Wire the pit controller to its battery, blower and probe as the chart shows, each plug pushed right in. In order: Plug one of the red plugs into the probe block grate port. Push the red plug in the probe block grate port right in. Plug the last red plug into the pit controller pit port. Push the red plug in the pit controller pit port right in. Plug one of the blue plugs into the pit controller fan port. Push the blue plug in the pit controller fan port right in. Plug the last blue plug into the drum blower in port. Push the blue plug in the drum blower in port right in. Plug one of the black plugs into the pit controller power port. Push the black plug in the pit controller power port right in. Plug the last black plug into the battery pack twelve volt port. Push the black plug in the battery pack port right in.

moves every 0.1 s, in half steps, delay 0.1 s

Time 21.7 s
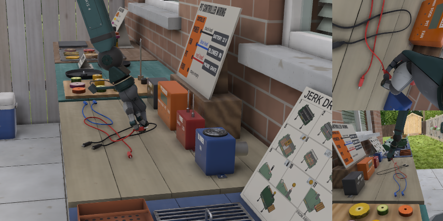C515 R484616607527571435542552575001t518534606i519555609m506545562e424482624

R525506530490466514500t501513492i504484488
R526506532490468514500t501515491i504482487
R528506532490466514500t501517489i504481485
R530508531490466514500i505480485
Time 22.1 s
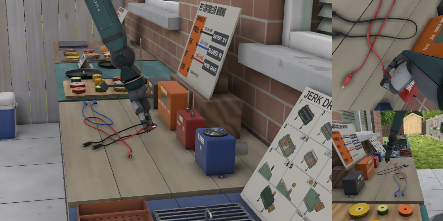C515 R490617613535569437517561577001t518534607i519554609m506545562e426486628

R532514533492466512500
R532514533492468512500
R529516529493472509500
R522512523495478507500
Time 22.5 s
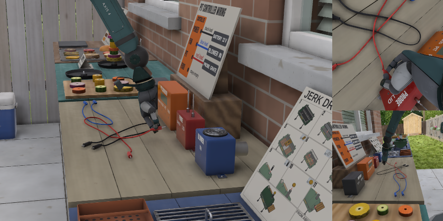C515 R497620620544569443491567574001t518534607i519554609m506545562e428492632

R517508515497486505500
R510504510498492502500t501516489i504481485
Rt500512493i503485489m500500499
R500502500500498500500t500508495i503488492
